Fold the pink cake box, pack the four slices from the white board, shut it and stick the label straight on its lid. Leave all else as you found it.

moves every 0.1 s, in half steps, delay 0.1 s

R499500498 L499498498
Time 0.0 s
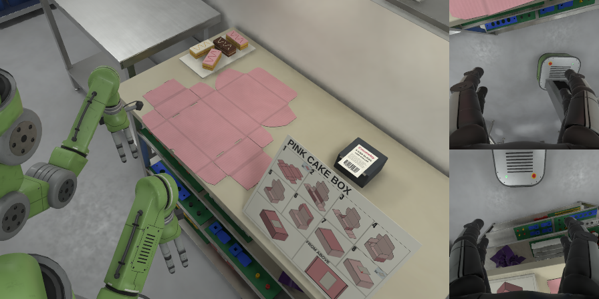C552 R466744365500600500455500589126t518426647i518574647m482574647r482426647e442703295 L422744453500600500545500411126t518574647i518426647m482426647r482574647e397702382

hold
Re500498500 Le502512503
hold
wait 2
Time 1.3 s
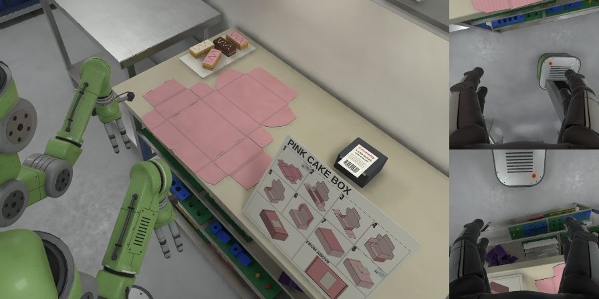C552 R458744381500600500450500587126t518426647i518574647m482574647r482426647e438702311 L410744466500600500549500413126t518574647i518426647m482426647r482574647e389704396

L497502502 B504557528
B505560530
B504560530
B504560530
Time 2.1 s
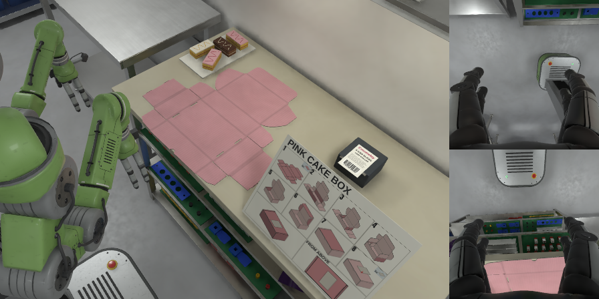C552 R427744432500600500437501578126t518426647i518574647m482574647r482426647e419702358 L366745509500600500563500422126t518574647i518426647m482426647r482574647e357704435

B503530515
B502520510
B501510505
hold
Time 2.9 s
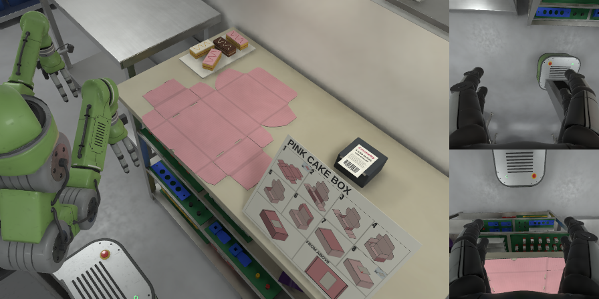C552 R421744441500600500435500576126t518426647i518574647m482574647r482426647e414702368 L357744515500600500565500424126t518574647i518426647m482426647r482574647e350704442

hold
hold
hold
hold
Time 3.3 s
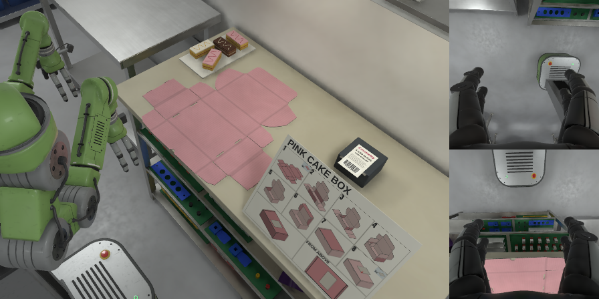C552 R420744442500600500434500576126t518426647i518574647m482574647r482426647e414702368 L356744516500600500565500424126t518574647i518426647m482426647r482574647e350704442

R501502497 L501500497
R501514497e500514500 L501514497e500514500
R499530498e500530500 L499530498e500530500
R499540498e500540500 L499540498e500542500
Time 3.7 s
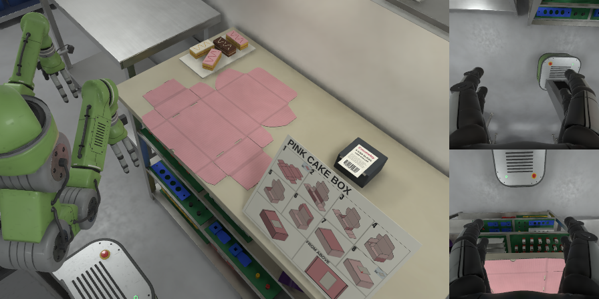C552 R420747441500600500435500576126t518426647i518574647m482574647r482426647e414705368 L356747516500600500565500424126t518574647i518426647m482426647r482574647e350706442

R499534498e500538500 L499536498e500538500
R501522497e500526500 L501522497e500526500
hold
hold
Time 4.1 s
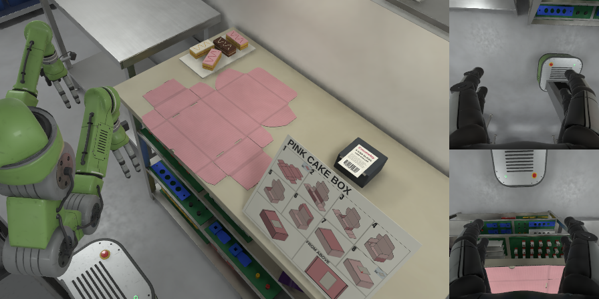C552 R421752442500600500434500576126t518426647i518574647m482574647r482426647e414711368 L357753516500600500565500424126t518574647i518426647m482426647r482574647e350712442

hold
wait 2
Lt500502499i500498499m500498499r500502499
Lt500509496i500491496m500491496r500509496
Lt500518488i500481489m500481489r500519489
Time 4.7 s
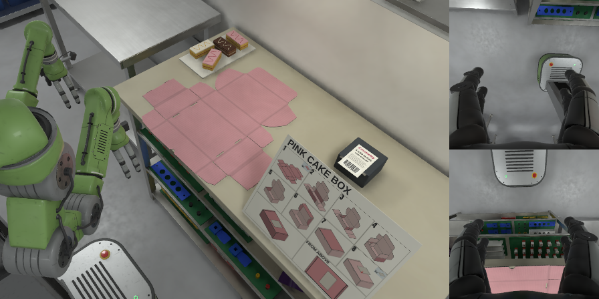C552 R421752442500600500434500576126t518426647i518574647m482574647r482426647e414711368 L357753516500600500565500424126t518577645i518424646m482424646r482576646e350712442

Lt500523483i500476484m500476484r500524484
Lt500520484i500479485m500479485r500521485
Lt500511490
hold
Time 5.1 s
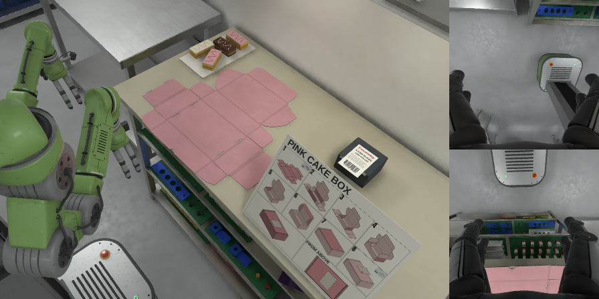C552 R421752441500600500434500576126t518426647i518574647m482574647r482426647e414711368 L357753516500600500565500424126t518601628i518399630m482399630r482601630e350712442

hold
hold
R544488495488514489500t500505500i500495500m500495500r500505500e500502500 L536492522503538498500e506494520
R589476489475528476500t500511500i500489500m500489500r500511500 L572486544507578496500
R614468492467536472500t500511500i500489500m500489500r500511500 L592482557511596495500
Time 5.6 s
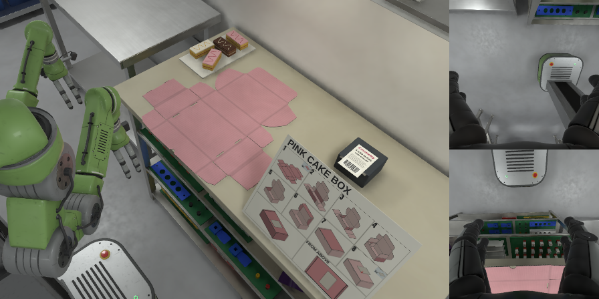C552 R426751440505600495439507579126t518429647i518571647m482571647r482429647e415708372 L361752519501600501551501414126t518600627i518398629m482398629r482602629e351711446

R616470491466536470500t500510499i500489499m500489499r500511499 L591484555511596495500
R617470488470534465500t500507500i500489500m500489500r500511500 L592484549511598495500
R615470486473532463500t500506500i500489500m500489500r500511500 L590484542514598496500e527514549
R614468485474532460500t500505500i500488500m500488500r500512500 L587486531517598496500e529520541
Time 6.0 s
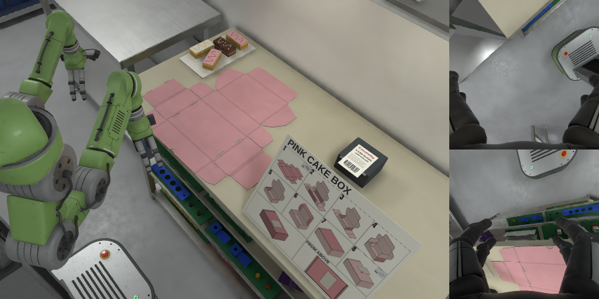C552 R450745438521593469465537586099t518442647i518556647m482556647r482444647e420696384 L380749530506600506485507401126t518600627i518398629m482398629r482602629e356713458

R614468485475532459500t500506500i500489500m500489500r500511500 L585488528518598498500
R615468486476530456500t500507500i500489500m500489500r500511500 L586492529519598500500
R614470487478528455500t500508500i500488500m500488500r500512500 L587496534520596501500
R614472487478524452500t500509500i500488500m500488500r500512500e539502556 L586500537521596503500e522504522
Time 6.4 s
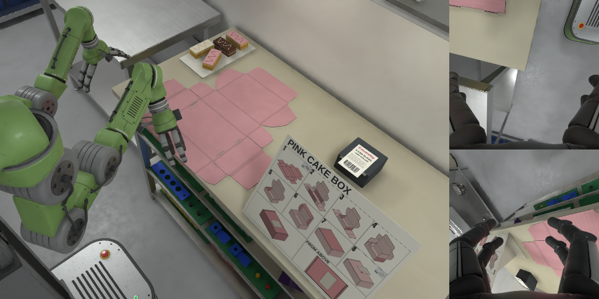C552 R474739435536577447498557582078t518449647i518543647m482543647r482457647e427691397 L398747537513599511425517436126t518600627i518398629m482398629r482602629e363716466

R615472486480522451500t500509500i500489500m500489500r500511500 L586500539522594505500
R614472485481520450500t500509500i500495500m500495500r500505500 L586502539523594506500
R614470485481518450500t500510500i500496500m500496500r500504500 L587504541526594507500
R614472485482516447500t500501500 L587508541529594507500
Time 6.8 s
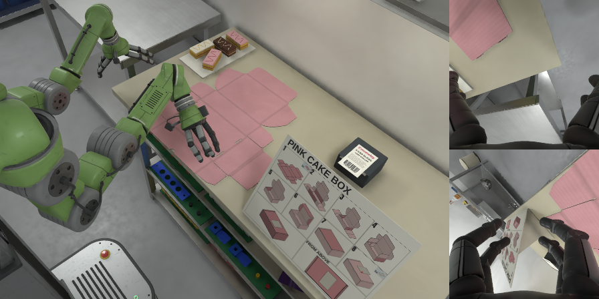C552 R498733433547554431531564571056t518460647i518532647m482532647r482468647e437694407 L416748546518597516402518500126t518600627i518398629m482398629r482602629e371714473

R614472485484512446500t500506499i500487497m500487497r500512497 L587510541530594509500
R612474484484510446500t500502500i500499500m500499500r500501500 L584510540530592509500
R605474486486508449500t500505500 L579510537529586507500
R570482490491502465500t500501500i500503501m500503501r500497501 L551506524519556504500
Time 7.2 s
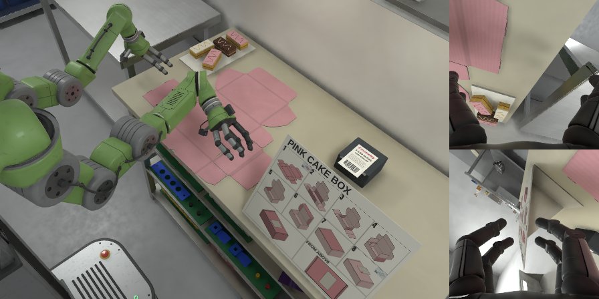C552 R522727430554526420560555558045t518466646i518526646m482526646r482473646e450692417 L434750555524595520423506563126t518601627i518398629m482398629r482602629e379711480

R530492495t500503500i500503500m500503500r500497500 L520502508510522501500
R502498496r500499500 L499498498504504499500
hold
Rt500501500
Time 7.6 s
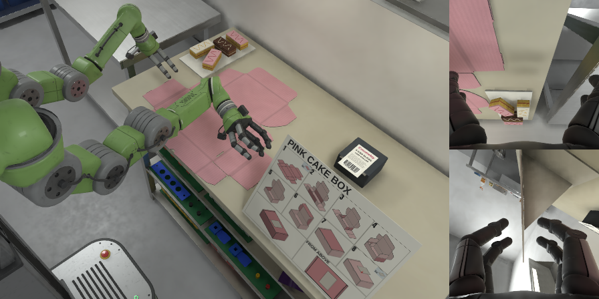C552 R528725429556518419566550556046t518469646i518530646m482530646r482470646e452691418 L439751557526594522435500576126t518600627i518398629m482398629r482602629e380710481

R498500497500500500500
R501500497
R507502488
R517504472e505520482
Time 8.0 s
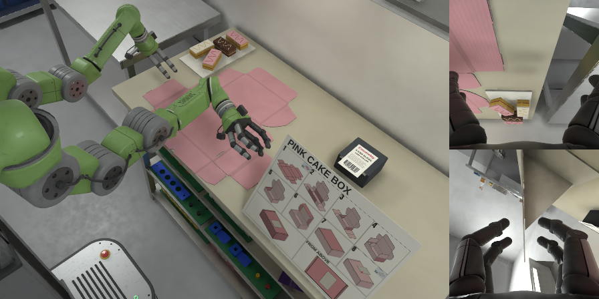C552 R528725429556518419566550556046t518469646i518531646m482531646r482470647e452691418 L439751558526594522435500576126t518600627i518398629m482398629r482602629e380710481

R525506455e507532471
R530508447e510528467
R532508447e512518471
R532510450
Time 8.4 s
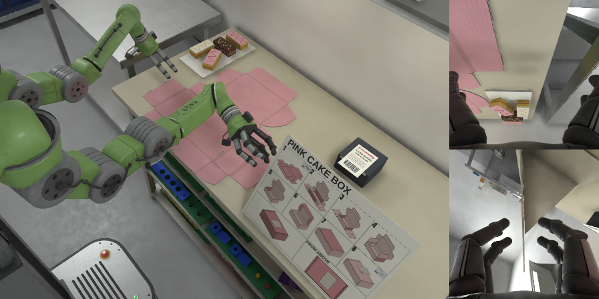C552 R534727421556518419566550556046t518469646i518531646m482531646r482470647e453697411 L439751557526594522435500576126t518601627i518398629m482398629r482602629e380710481

R526508459
hold
R502500492
hold
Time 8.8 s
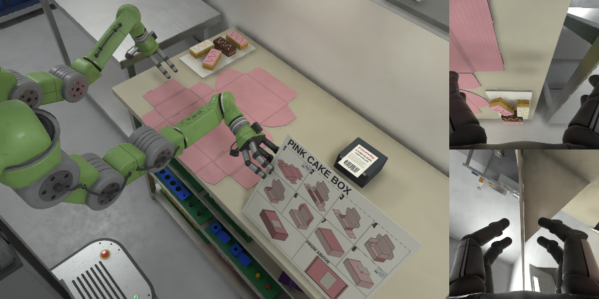C552 R538728415556518419566550556046t518469646i518531646m482531646r482470647e454699408 L439751557526594522435500576126t518600627i518398629m482398629r482602629e380710481

hold
hold
hold
R498498494
hold
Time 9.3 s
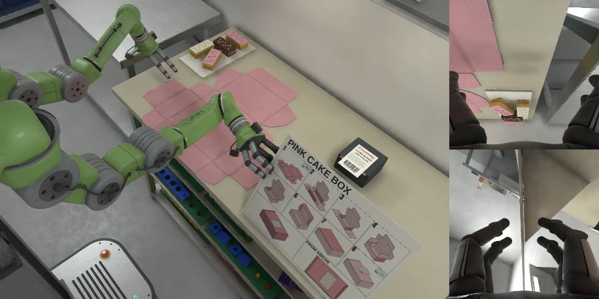C552 R538728415556518419566550556046t518469646i518531646m482531646r482470647e454699408 L439751557526594522435500576126t518600627i518398629m482398629r482602629e380710481

R497498495
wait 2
Rt500502500i500498500m500498500r500502500
Rt500505500i500495500m500495500r500505500
hold
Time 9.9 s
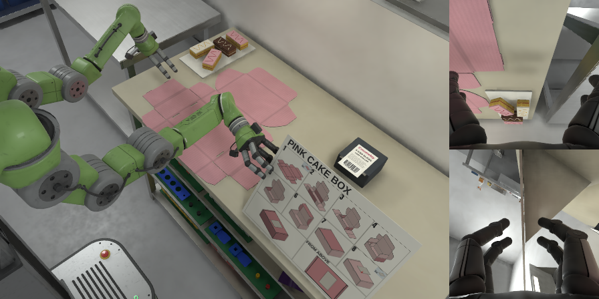C552 R538728415556518419566550556042t518471646i518529646m482529646r482471647e454699408 L439751557526594522435500576126t518600627i518398629m482398629r482602629e380710481

Rt500505500i500495500m500495500r500505500
Rt500505500i500496500m500496500r500505500
Rt500505500i500496500m500496500r500505500
Rt500505500i500496500m500496500r500505500
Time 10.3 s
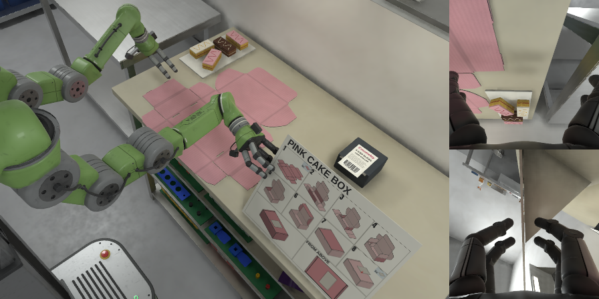C552 R538728415556518419566550556030t518477646i518524646m482524646r482477647e454699408 L439751557526594522435500576126t518600627i518398629m482398629r482602629e380710481

Rt500505500i500496500m500496500r500505500
Rt500505500i500496500m500496500r500505500
Rt500505500i500496500m500496500r500505500
Rt500505500i500496500m500496500r500505500
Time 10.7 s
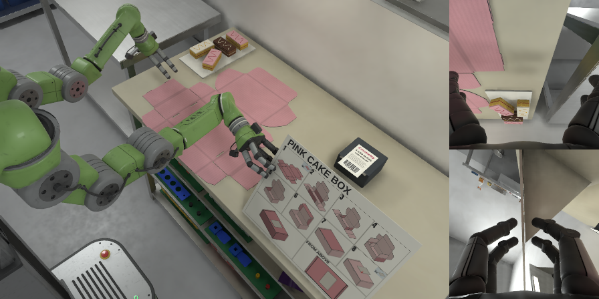C552 R538728415556518419566550556020t518484646i518519646m482519646r482483647e454699408 L439751557526594522435500576126t518601627i518398629m482398629r482602629e380710481

Rt500505500i500496500m500496500r500505500
Rt500505500i500496500m500496500r500505500
Rt500505500i500496500m500496500r500505500
Rt500505500i500496500m500496500r500505500
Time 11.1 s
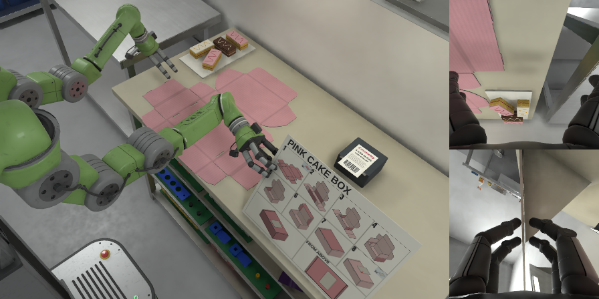C552 R538728415556518419566550556010t518489647i518515646m482515646r482488647e454699408 L439751557526594522435500576126t518601627i518398629m482398629r482602629e380710481

Rt500502500i500496500m500496500r500505500
Rt500499500i500496500m500496500r500505500
Ri500496500m500496500r500501500
Ri500495500m500495500
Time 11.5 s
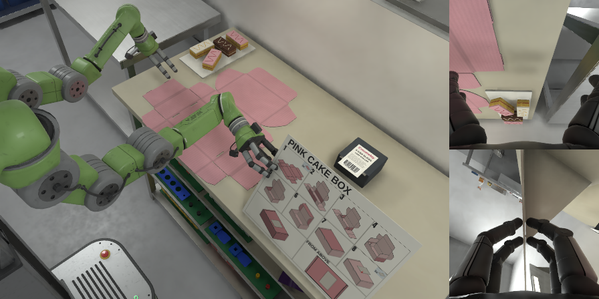C552 R538728415556518419566550556005t518490647i518510646m482510646r482492647e454699408 L439751557526594522435500576126t518601627i518398629m482398629r482602629e380710481

Ri500495500m500495500
Ri500495500m500495500
Rt500503498i500496498m500496498r500506497
Rt500509496i500489494m500489494r500515493
Rt500515493i500481489m500481489r500523488
Rt500515493i500479488m500479488r500524487
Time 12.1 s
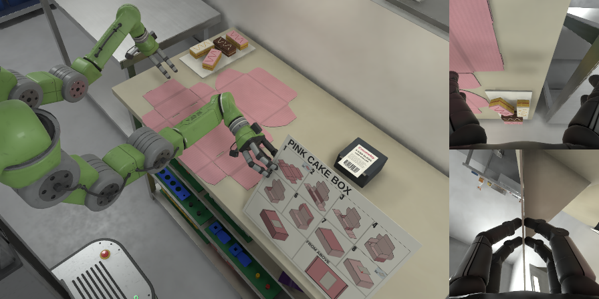C552 R538728415556518419566550556000t518492646i518506646m482506646r482492646e454699408 L439751557526594522435500576126t518601627i518398629m482398629r482602629e380710481

hold
Rr500523488
R499498496
R510498486
R522496471
R534496454
